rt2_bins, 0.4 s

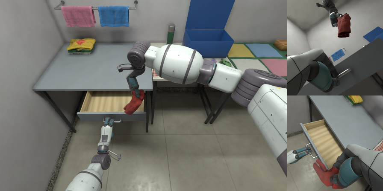R 634 39 963, -40 -20 -90, 80 40 -44, 4, tips 21 43 154, 30 68 156, 6 66 155. L 601 217 708, 90 0 -43, -43 1 -90, 3, tips 22 -46 153, 28 -70 155, 6 -70 155. Base. Head 0 49. Camera 112 0 1543, 66 0 -75, 0 -100 0

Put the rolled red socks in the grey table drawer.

0 128 128 128 128 128 128 255 128 128 128 128 128 128 128 128 128 120 128 128 128 128 128 255 128 128 128 128 128 128 128 128 128 128 128 128 128 128
